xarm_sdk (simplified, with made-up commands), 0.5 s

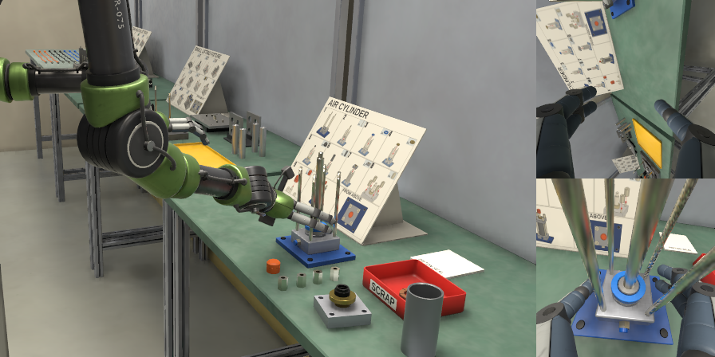R 580 12 70, 88 1 -47, 12 -98 19, 81, tips 0 -48 145, 12 51 146, -12 49 147. L 364 226 188, 82 14 -56, -57 29 -77, 80, tips 0 49 145, 12 -47 147, -12 -48 147. Base. Camera -93 -1100 569, 43 85 -30, 90 -44 4
right.set_servo_cartesian([580.1, 11.7, 69.7, 158.2, -59.6, 25.7])
right.set_gripper_position(543)
right.move_thumb(0.0, -47.8, 145.4)
right.move_index(11.5, 50.9, 146.1)
right.move_middle(-11.5, 48.9, 146.8)
left.set_servo_cartesian([364.4, 225.8, 188.1, -126.3, 18.3, -93.5])
left.set_gripper_position(537)
left.move_thumb(0.0, 49.1, 145.2)
left.move_index(11.5, -47.5, 146.8)
left.move_middle(-11.5, -47.7, 146.6)
base.move(0.0, 0.0, 0.0)

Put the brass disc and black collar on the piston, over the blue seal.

right.set_servo_cartesian([548.6, 5.3, 72.8, 157.3, -59.6, 26.5])
right.set_gripper_position(552)
right.move_thumb(0.0, -49.9, 145.3)
right.move_index(11.5, 49.4, 146.2)
right.move_middle(-11.5, 48.6, 146.8)
left.set_servo_cartesian([364.7, 225.9, 188.0, -126.2, 18.3, -93.5])
left.set_gripper_position(540)
left.move_thumb(0.0, 49.4, 145.2)
left.move_index(11.5, -47.2, 146.9)
left.move_middle(-11.5, -47.8, 147.0)
base.move(0.0, -0.1, 0.0)
